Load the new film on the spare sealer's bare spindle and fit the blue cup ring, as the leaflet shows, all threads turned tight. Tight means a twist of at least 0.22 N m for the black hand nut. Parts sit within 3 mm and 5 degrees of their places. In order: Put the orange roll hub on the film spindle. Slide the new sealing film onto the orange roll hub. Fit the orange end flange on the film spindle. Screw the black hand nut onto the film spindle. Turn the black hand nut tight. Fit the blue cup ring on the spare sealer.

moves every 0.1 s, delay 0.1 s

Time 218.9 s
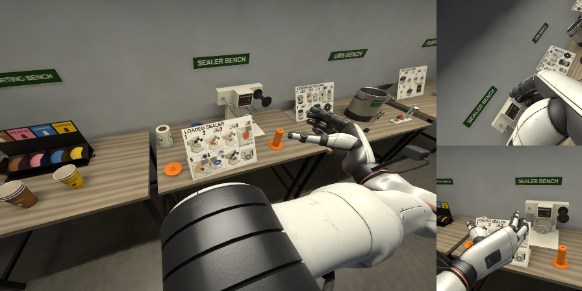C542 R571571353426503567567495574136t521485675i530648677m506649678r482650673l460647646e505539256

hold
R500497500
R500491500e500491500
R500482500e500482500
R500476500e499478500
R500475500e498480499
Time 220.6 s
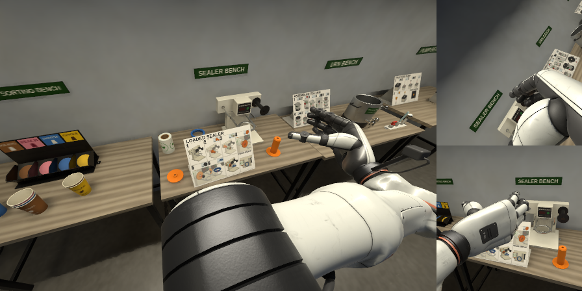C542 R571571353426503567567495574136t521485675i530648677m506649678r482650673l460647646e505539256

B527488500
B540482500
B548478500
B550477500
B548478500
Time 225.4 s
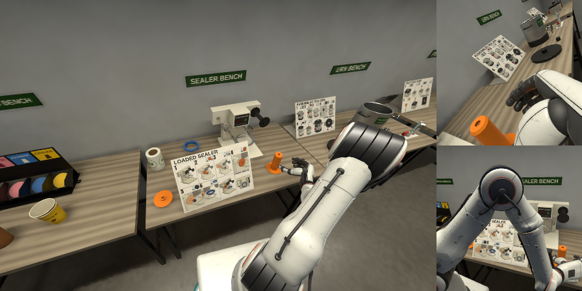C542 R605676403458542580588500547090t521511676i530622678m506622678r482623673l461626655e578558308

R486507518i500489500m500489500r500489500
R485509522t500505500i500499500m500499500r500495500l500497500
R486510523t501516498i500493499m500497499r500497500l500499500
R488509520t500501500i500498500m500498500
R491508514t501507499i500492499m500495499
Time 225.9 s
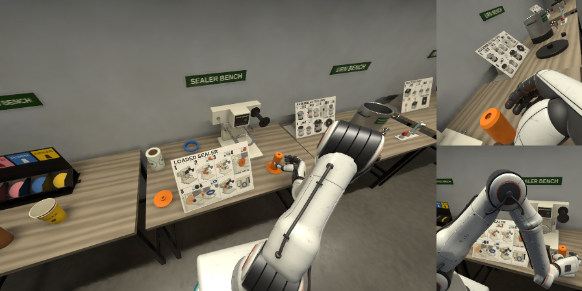C542 R599680413457542580588500547068t521524676i530613678m506613678r482612673l461615655e576562316

R494505509t500493501i500501500m500499500
R497502504
hold
hold
hold
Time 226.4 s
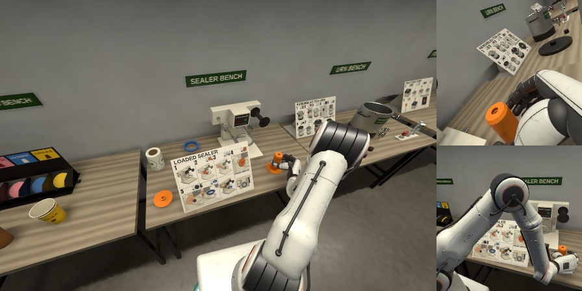C542 R596683418458542580588500547065t522523677i530610678m506610677r482611673l461614655e575565320

Rt500505500i500495500m500496500r500495500l500495500
hold
Rm500496500r500495500l500495500
Rt500504500i500496500m500496500r500495500l500495500
Rt500504500i500496500m500496500r500495500l500495500
Ri500496500m500496500r500495500l500495500
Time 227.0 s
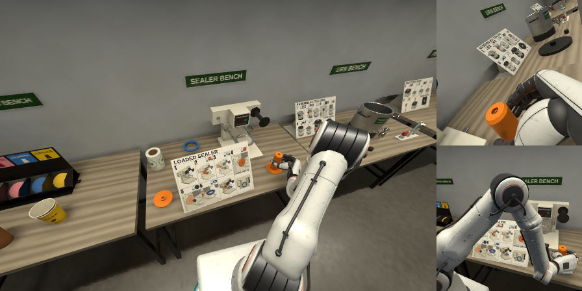C542 R596683418458542580588500547054t522529677i530604678m506604677r483604673l461606655e574564320

Rt499504500i500496500m500496500r500495500l500495500
Rt499504500i500496500m500496500r500495500l500495500
Rt500504500i500496500m500496500r500495500l500495500
Rt500500499i501500500m500501500l500497500
Rt501514497i500494499m500498499
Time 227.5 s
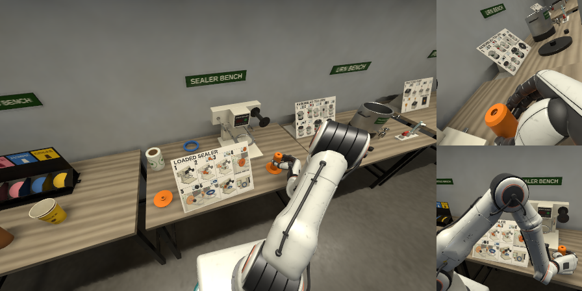C542 R596683418458542580588500547045t521533677i530599678m506599678r483596673l461599655e574564320

Rt502528493i499487497m500494498
Rt504538488i499480495m500490497
Rt504535489m500489497
Rt504535489i499478494m500487497r500498500l500498500
R499499500r500494498
R499493500l500499500
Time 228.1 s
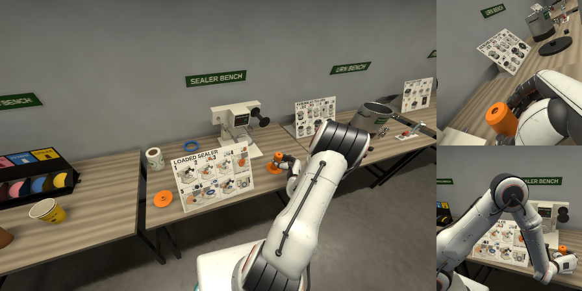C542 R596683418458542580588500547041t521537676i530599678m506600678r483595673l461598655e574564320

R499482499
R498469499500498498500
R495460501501495495500t502535488m501488496r500499500
R489458503502490491500
R483460504503485486500
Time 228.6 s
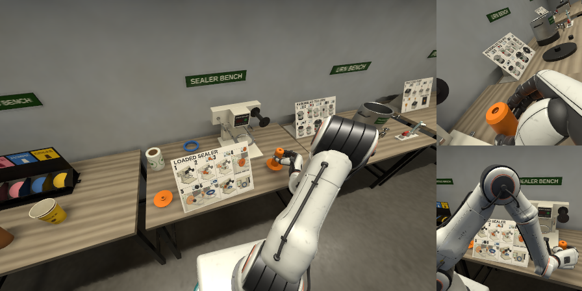C542 R595672418457543579587496550041t522537676i529599678m505599678r482591671l461597655e570557314

R479463504504482483500
R478467504505481482500
R477470505505480482500
R476473505505480482500
R476475505505481483500
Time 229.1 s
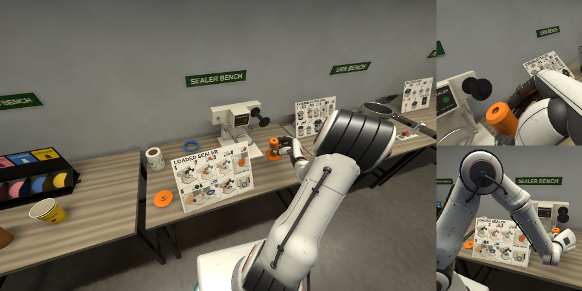C542 R583653420449554567561468573041t522537676i529599678m506600678r482592672l461597655e564548305

R476475505505480483500
R476476505506480483500
R475477504506480483500
R474478503506481483500
R474478503506481483500
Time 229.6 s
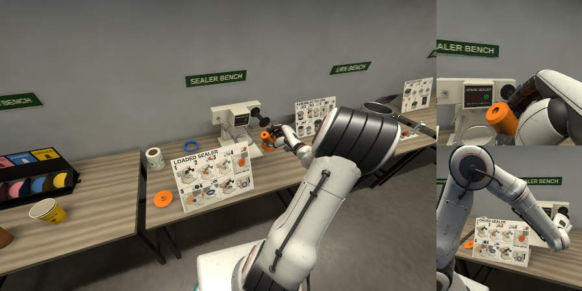C542 R570641422447567553517447583041t522537676i529599678m506600678r482592672l461597655e561545302

R474479503506480483500
R474480502506480483500
R474482501506481483500t501535489i500477494
R474483501506481483500
R475484500506481483500
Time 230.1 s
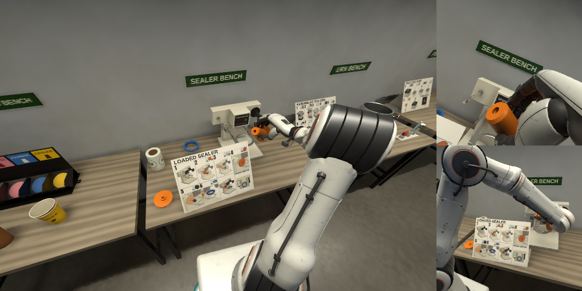C542 R556632423455578543469441574041t522537676i529599678m506600678r482592672l461597655e556543300

R475486499506480483500
R476488498506480484500
R477489498506481483500
R477491497506481483500
R478493495505480483500m500487495r500499500
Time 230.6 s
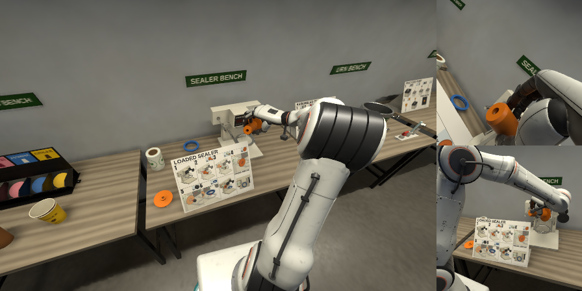C542 R544625422469587539427452549041t521537676i530599678m506600678r482592672l461597655e551542300

R479495495505480484500
R479496494505481484500
R478498493505481484500
R478500493505480484500
R480502493504480484500r500500501
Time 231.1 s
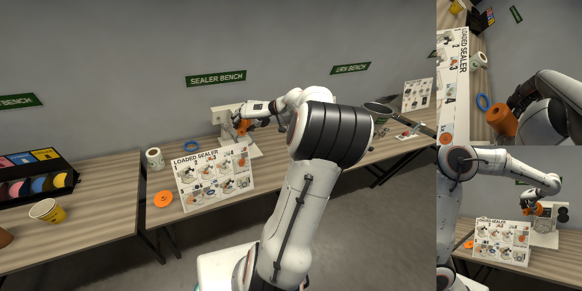C542 R533624419484590540404477513041t521537676i530599678m505599678r482592672l461597655e546541300

R481504493504481484500
R483504494503483485500
R485505494502485488500r500503501
R488505495501488490500
R492505496501490492500
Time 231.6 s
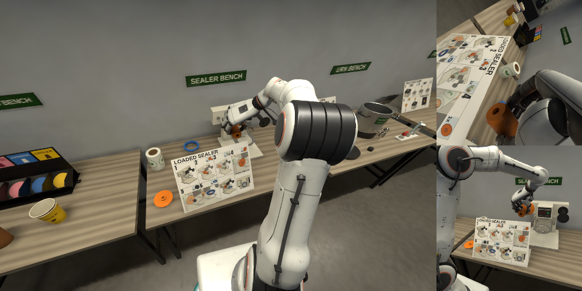C542 R524626416496590543402506479041t521537676i530599678m505600678r482592673l461597655e541541301

R495502497501494496500t502535489r500499499
R498500498500498499500i499478494r500497499
hold
Rr500496499
Rr500498499
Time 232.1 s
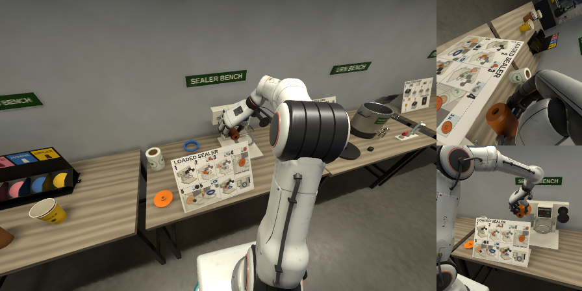C542 R521628416499590544406514470041t521537676i530599678m505600678r482593673l461597655e539541302

hold
hold
R501499498
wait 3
R499502502501499500500
R499507505502499501500
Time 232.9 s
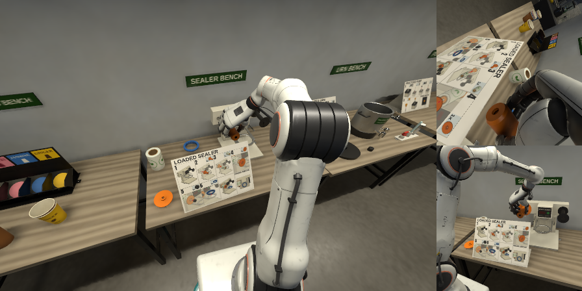C542 R521628416499590544406514470041t521537676i530599678m505600678r482593672l461597655e540541302

R499516504503500501500
R500523500
R500526498502499500500
R500525498
R501521498
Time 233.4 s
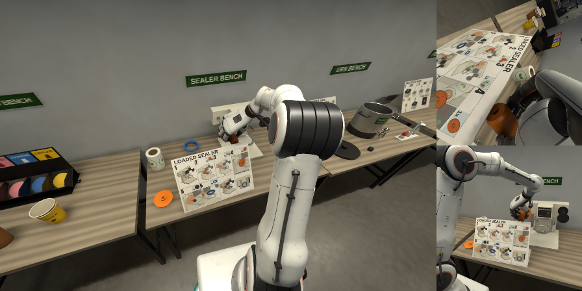C542 R521639417498588547406514469041t521537676i530599678m505600678r482593672l461597655e540543305

R501515498
R500507499
R499502500
R499500502
R499500503
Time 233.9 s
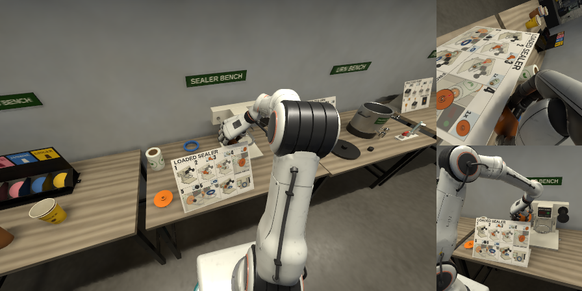C542 R521646418498588547406514469041t521537676i530599678m505600678r482593672l461597655e540544307

R499499504t503535489m501486495
R499499504
R499499502
hold
hold
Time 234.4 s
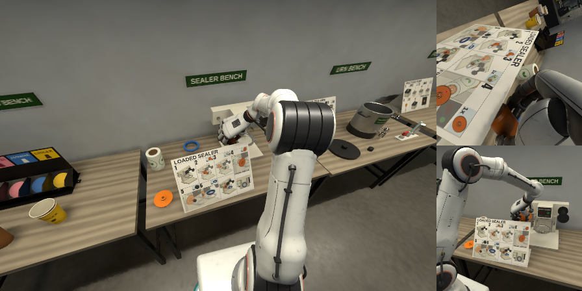C542 R520646420497588547406514469041t521537676i530599678m506599678r482592672l461597655e540545309

hold
R499499505
R496499512
R493499520
R492499525
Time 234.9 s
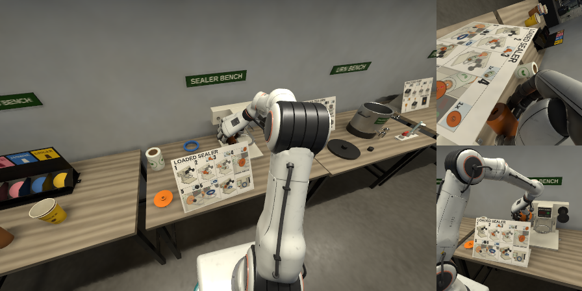C542 R519646424498588547406514469041t521537676i530599678m506599678r482592672l461597655e540546311

R491500530
R490500533
R489500534
R489500534i498477493
R490501531
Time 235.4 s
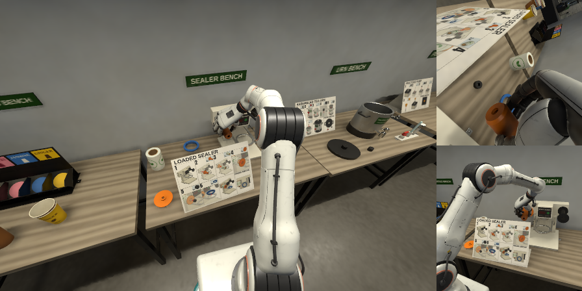C542 R513645442498589546406514469041t521537676i530598678m506599678r482592672l461597655e539556325

R492501526
R494500520
R496500516
R497500510
R498501506
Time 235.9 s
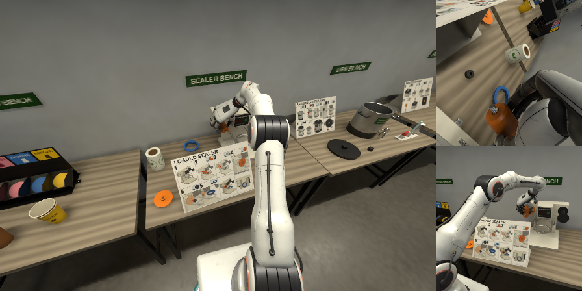C542 R509645454498588547406514469041t521537676i529598678m506599677r482592672l461597655e537569336

R499501504
R500500502
R500500502r501500501
hold
hold
Rt501518496i500489498m500493498
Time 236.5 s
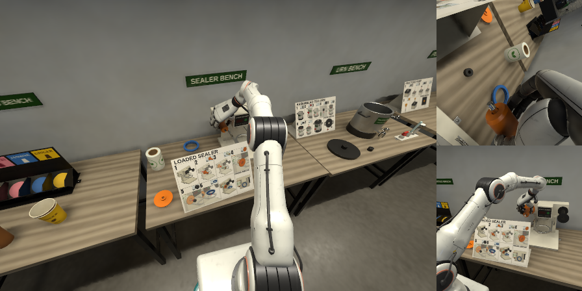C542 R508645456497588547406514468041t522536676i529598678m506599677r483593673l461597655e537571338

R501501501t499500500i500499500m500499500r499500499
R501501500t500499500i500501500m500501500r499501499l500501500
Rt500499500i499502500m500502500r500502500l500502500
Rt500499500i500502500m500502500r500503500l500503500
Rt500498500i500502500m500503500r500503500l500504500
Rt500490500i500508500m500509500r500513500l500513500
R501496497t500485500i500513500m500513500r500516500l500517500
